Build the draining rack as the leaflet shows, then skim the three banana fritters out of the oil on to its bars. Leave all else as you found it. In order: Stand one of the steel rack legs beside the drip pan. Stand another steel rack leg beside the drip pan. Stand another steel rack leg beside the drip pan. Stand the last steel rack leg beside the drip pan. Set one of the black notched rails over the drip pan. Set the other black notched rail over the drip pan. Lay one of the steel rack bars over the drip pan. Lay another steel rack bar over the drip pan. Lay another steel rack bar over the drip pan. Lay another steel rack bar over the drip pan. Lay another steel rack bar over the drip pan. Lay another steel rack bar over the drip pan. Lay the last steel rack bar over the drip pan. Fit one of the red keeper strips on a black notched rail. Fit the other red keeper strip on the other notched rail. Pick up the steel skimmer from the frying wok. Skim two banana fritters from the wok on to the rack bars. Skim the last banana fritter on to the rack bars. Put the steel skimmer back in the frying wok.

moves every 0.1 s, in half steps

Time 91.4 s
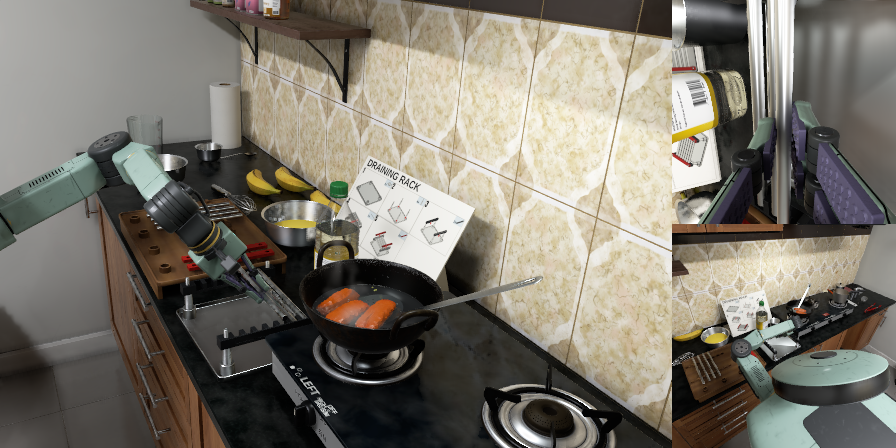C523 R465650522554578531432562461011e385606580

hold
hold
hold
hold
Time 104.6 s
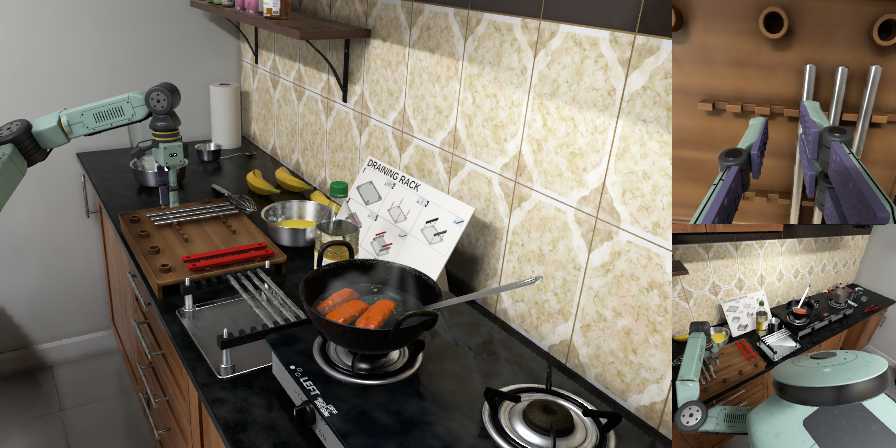C523 R401644622502600497450503587024e315612618

R479512538509516505500e483480494
R491506514e490488495
Re497494497
hold
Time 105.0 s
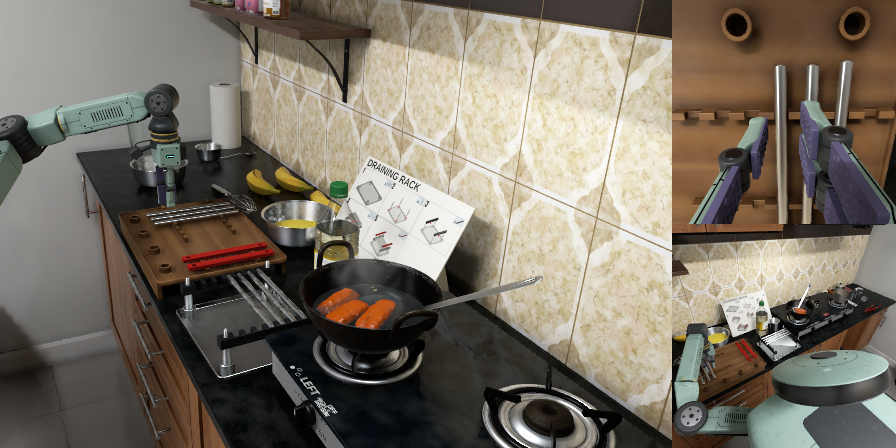C523 R399645625500600500454500589024e313609617

hold
R521510511500500500494
R545524521
R567540529500498500500
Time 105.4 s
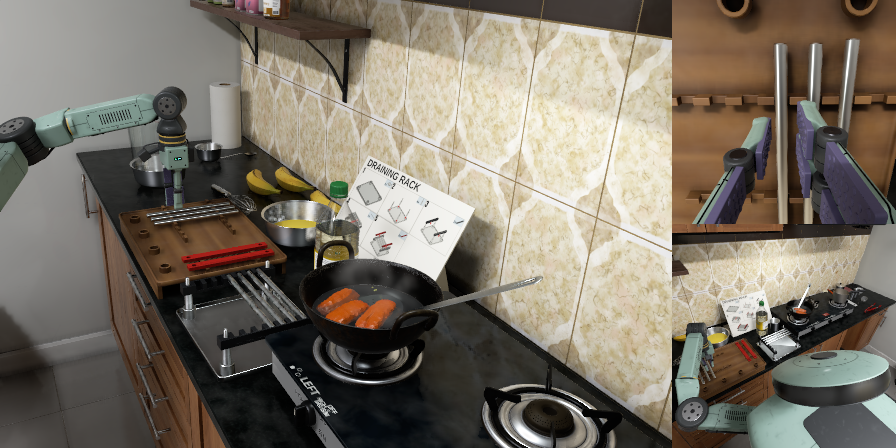C523 R405648628500600500454500589018e317610618

R573548534500496500500
R554548524
R529544512
R508526503
